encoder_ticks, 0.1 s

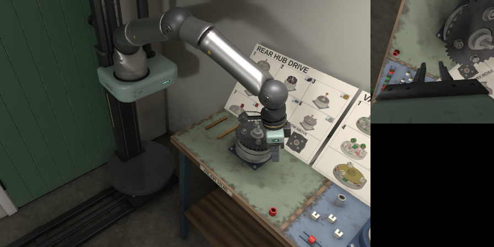R joints 0 59 12 53 -3 57 145, 768 92 915, 18 15 -97, -66 75 -1, 32. Torso joints 510. Base. Camera 1063 -514 1559, -59 48 -65, 62 78 1
2053,2714,2186,2657,2012,2702,3697,32,510,0,0,2048

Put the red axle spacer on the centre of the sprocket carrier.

2090,2752,2181,2622,2042,2622,3739,32,510,0,0,2048
